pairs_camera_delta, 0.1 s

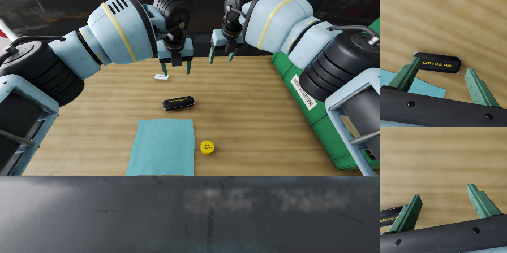R 132 -291 584, -5 27 96, 98 -19 11, 77. L -52 -217 534, -4 30 95, 99 -12 8, 77. Base. Head 0 58. Camera 518, 0 -53 -85

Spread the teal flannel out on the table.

R: position x=+0 y=+0 z=+0 | L: position x=+0 y=+0 z=+1 | base forward=-7 left=+23 turn_left=+0.8
